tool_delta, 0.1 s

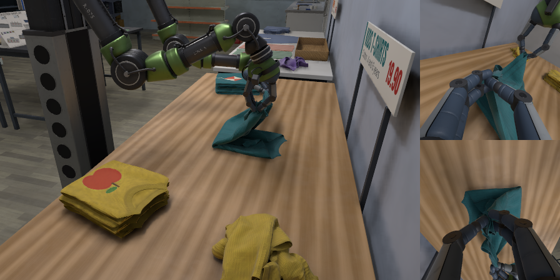R 145 333 897, -8 98 16, -93 -13 33, 0, tips 0 -11 146, 12 6 147, -12 5 148. L 203 350 1075, 29 31 -91, -90 -23 -37, 0, tips 0 -1 142, 12 -5 148, -12 1 144. Base. Camera 504, 0 45 89, 100 0 0

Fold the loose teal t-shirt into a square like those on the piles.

R502489508499500501500t500535477i500473484m500470482 L494490508500496490500t500476482i500529482m500519488 B500500500
